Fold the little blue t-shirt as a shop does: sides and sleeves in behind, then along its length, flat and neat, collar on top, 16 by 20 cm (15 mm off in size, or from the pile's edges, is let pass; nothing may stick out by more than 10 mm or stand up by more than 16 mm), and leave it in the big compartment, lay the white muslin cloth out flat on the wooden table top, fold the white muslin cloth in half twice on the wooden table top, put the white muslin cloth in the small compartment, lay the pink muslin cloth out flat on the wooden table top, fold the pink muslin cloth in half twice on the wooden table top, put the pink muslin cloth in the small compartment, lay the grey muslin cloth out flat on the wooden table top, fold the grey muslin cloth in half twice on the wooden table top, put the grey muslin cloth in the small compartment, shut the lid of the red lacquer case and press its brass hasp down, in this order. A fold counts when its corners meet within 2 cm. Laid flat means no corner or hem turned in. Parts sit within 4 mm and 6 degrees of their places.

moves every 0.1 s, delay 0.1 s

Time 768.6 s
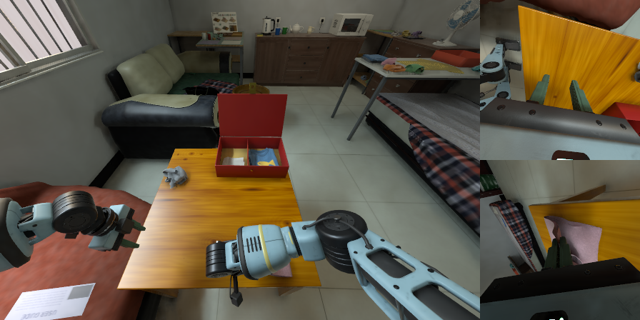C545 R523666283574566512434575498002e552594280 L417640298520598507499493600041e359559240 E500545

R493507499500500494500e477500495
R496504500500500497500
hold
hold
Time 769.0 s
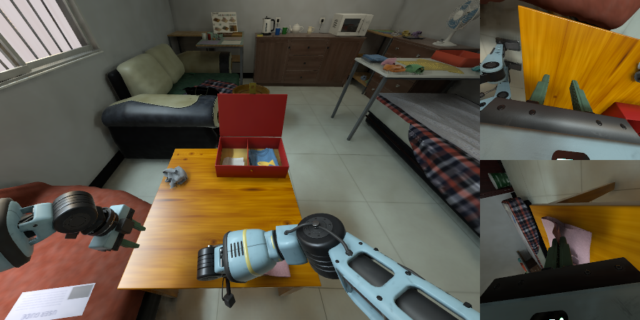C545 R521668283578561512439579498002e545594279 L417640298520598507499493600041e359559240 E500545

hold
R501498500501501501500
R501496500503503502500e503494506
R502493501506506503500e504488510
R502491502508507504500e505486511
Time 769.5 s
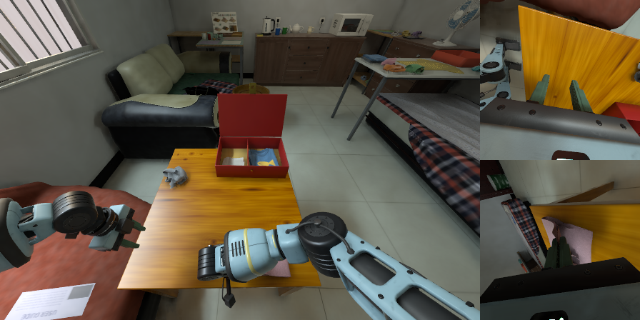C545 R522666283577563512437577503002e547592281 L417640298520598507499493600041e358559240 E500545

R502491502509508505500e507485511
R503491502510509506500e507484512
R503491503509509506500e506482512
R502492505509509505500e504483510
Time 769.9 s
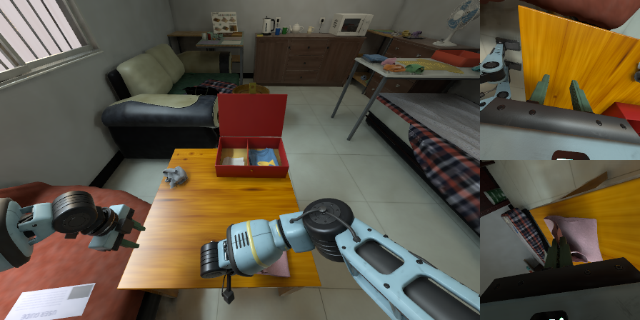C545 R523662284573567512432570521002e550584286 L417640298520598507499493600041e359559240 E500545

R502493507509509504500e503485508
R502494509508508504500e505488507
R502496509506506503500
R501497507504504502500
